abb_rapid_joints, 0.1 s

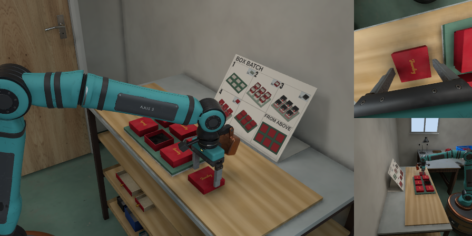R joints 11 11 97 0 72 -25, 744 -128 48, 0 0 -100, -25 97 0, 98. Camera 348 -932 780, 30 81 -50, 94 -34 0
MoveAbsJ [10.6,10.8,96.6,0.0,72.5,-24.9], vmax, fine, tool0;
g_MoveTo 98.5;

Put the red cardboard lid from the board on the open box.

MoveAbsJ [10.6,11.0,97.8,0.0,70.9,-24.9], vmax, fine, tool0;
